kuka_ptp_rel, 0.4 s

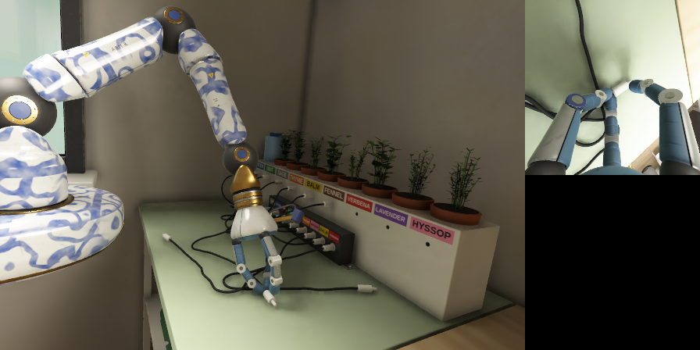R joints -16 50 -37 117 9 10 130, 466 -215 19, 8 -45 -89, -84 -51 18, 19, tips 0 -9 147, 31 18 147, -7 2 149. Torso joints 509. Base. Camera 214 -677 321, 44 88 -17, 90 -43 8

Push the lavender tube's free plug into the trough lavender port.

PTP_REL {A1 1.31, A2 -3.91, A3 0.32, A4 0.03, A5 -1.91, A6 2.40, A7 -3.28}
GRIP(4.1)
